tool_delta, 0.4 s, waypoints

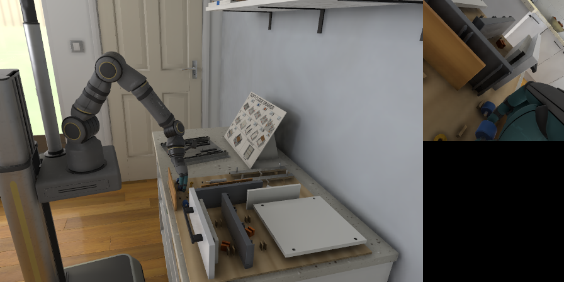R -95 572 964, 0 100 0, 25 0 -97, 13, tips 13 22 104, 13 57 105, 5 37 57. Base. Camera 627, 1 37 93, 100 -2 0

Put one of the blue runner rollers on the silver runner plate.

R500500490500499500487t501512497i502489498m500500497
